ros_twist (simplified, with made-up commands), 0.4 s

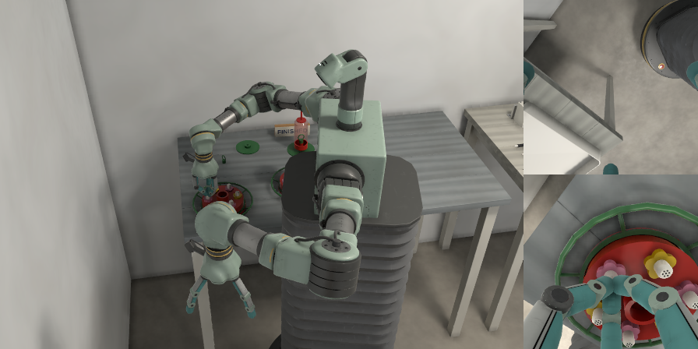R 484 -250 71, 1 0 -100, -87 -49 -1, 0, tips 0 -5 146, 6 6 148, -7 5 147. L 299 424 317, 0 0 -100, 0 -100 0, 142, tips 0 82 147, 71 -41 147, -71 -41 147. Base. Camera 95 1287 1352, 10 -79 -61, -99 -11 -2

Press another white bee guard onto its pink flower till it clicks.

right_twist: {linear: {x: 0.000, y: -0.001, z: -0.007}, angular: {x: 0.00, y: 0.00, z: 0.00}}
right_gripper: {position: 0.000}
right_thumb: {thumb_x: 0.000, thumb_y: 0.002, thumb_z: -0.002}
right_index: {index_x: -0.001, index_y: -0.001, index_z: -0.002}
right_middle: {middle_x: 0.000, middle_y: 0.000, middle_z: 0.000}
left_twist: {linear: {x: 0.001, y: 0.000, z: 0.000}, angular: {x: 0.00, y: 0.00, z: 0.00}}
left_gripper: {position: 0.142}
left_thumb: {thumb_x: 0.000, thumb_y: 0.000, thumb_z: 0.000}
left_index: {index_x: 0.000, index_y: 0.000, index_z: 0.000}
left_middle: {middle_x: 0.000, middle_y: 0.000, middle_z: 0.000}
cmd_vel: {linear: {x: 0.000, y: 0.000}, angular: {z: 0.000}}
